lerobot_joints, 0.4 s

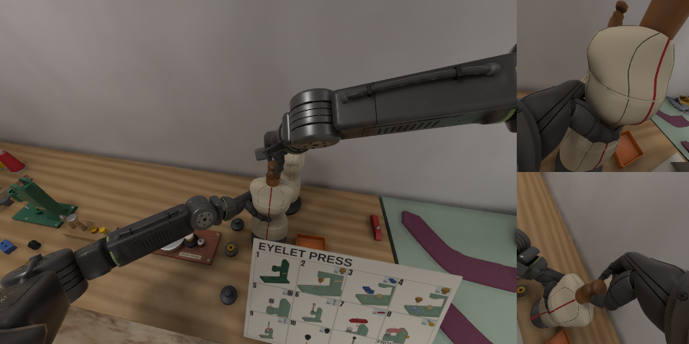R joints 120 26 -114 117 71 -55 76, 484 -1 368, 2 -1 -100, 91 41 2, 15, tips 11 19 105, 15 56 106, 5 38 59, -9 35 52, -18 34 46. L joints 33 41 -62 103 67 -19 52, 482 0 184, -15 -87 -47, -99 17 0, 58, tips 13 -7 105, 18 -81 107, 3 -74 106, -11 -76 103, -23 -76 91. Torso joints 808. Base. Camera 134 7 709, 69 5 -73, 8 -100 0
{"right_j1.pos": 119.9, "right_j2.pos": 26.4, "right_j3.pos": -113.8, "right_j4.pos": 116.8, "right_j5.pos": 71.0, "right_j6.pos": -55.4, "right_j7.pos": 75.7, "right_grip.pos": 19, "right_thumb_x.pos": 10.8, "right_thumb_y.pos": 18.9, "right_thumb_z.pos": 104.8, "right_index_x.pos": 15.0, "right_index_y.pos": 55.6, "right_index_z.pos": 105.8, "right_middle_x.pos": 5.3, "right_middle_y.pos": 37.6, "right_middle_z.pos": 58.6, "right_ring_x.pos": -8.6, "right_ring_y.pos": 35.1, "right_ring_z.pos": 51.8, "right_little_x.pos": -18.4, "right_little_y.pos": 34.1, "right_little_z.pos": 46.5, "left_j1.pos": 33.2, "left_j2.pos": 40.7, "left_j3.pos": -61.5, "left_j4.pos": 102.7, "left_j5.pos": 66.8, "left_j6.pos": -18.6, "left_j7.pos": 52.1, "left_grip.pos": 72, "left_thumb_x.pos": 12.5, "left_thumb_y.pos": -6.8, "left_thumb_z.pos": 104.7, "left_index_x.pos": 17.7, "left_index_y.pos": -81.1, "left_index_z.pos": 106.7, "left_middle_x.pos": 3.1, "left_middle_y.pos": -73.7, "left_middle_z.pos": 105.9, "left_ring_x.pos": -11.2, "left_ring_y.pos": -75.8, "left_ring_z.pos": 102.7, "left_little_x.pos": -23.1, "left_little_y.pos": -76.2, "left_little_z.pos": 90.9, "t1.pos": 808.4, "forward.pos": 0.0, "left.pos": 0.0, "turn_left.pos": 0.0}

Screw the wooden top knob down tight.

{"right_j1.pos": 119.9, "right_j2.pos": 26.4, "right_j3.pos": -113.8, "right_j4.pos": 116.8, "right_j5.pos": 70.9, "right_j6.pos": -55.4, "right_j7.pos": 75.7, "right_grip.pos": 26, "right_thumb_x.pos": 13.7, "right_thumb_y.pos": 14.7, "right_thumb_z.pos": 104.8, "right_index_x.pos": 12.8, "right_index_y.pos": 60.0, "right_index_z.pos": 105.6, "right_middle_x.pos": 5.3, "right_middle_y.pos": 37.5, "right_middle_z.pos": 57.9, "right_ring_x.pos": -8.7, "right_ring_y.pos": 35.1, "right_ring_z.pos": 51.5, "right_little_x.pos": -17.6, "right_little_y.pos": 34.0, "right_little_z.pos": 45.9, "left_j1.pos": 33.2, "left_j2.pos": 40.6, "left_j3.pos": -61.4, "left_j4.pos": 102.6, "left_j5.pos": 66.4, "left_j6.pos": -18.9, "left_j7.pos": 52.4, "left_grip.pos": 53, "left_thumb_x.pos": 14.5, "left_thumb_y.pos": -34.8, "left_thumb_z.pos": 100.5, "left_index_x.pos": 18.9, "left_index_y.pos": -77.2, "left_index_z.pos": 107.9, "left_middle_x.pos": 3.0, "left_middle_y.pos": -64.5, "left_middle_z.pos": 104.9, "left_ring_x.pos": -11.3, "left_ring_y.pos": -71.7, "left_ring_z.pos": 102.8, "left_little_x.pos": -23.1, "left_little_y.pos": -76.3, "left_little_z.pos": 90.9, "t1.pos": 808.5, "forward.pos": -0.1, "left.pos": 0.1, "turn_left.pos": 0.0}
